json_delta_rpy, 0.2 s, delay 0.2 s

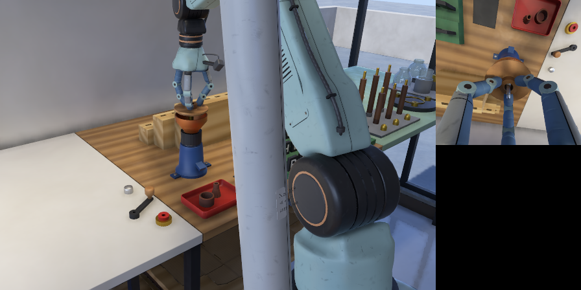R 516 -131 209, 0 0 -100, 30 95 0, 26, tips 0 -21 146, 20 10 146, -18 10 146. Base. Camera -306 468 552, 69 -59 -42, -64 -77 3

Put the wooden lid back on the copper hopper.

{"arm": {"position": {"x": 0.2, "y": -0.2, "z": -4.6}, "grip": 0.08, "index": {"index_x": -0.4, "index_y": 0.9, "index_z": 0.0}, "middle": {"middle_x": -1.3, "middle_y": -0.2, "middle_z": -0.1}}}
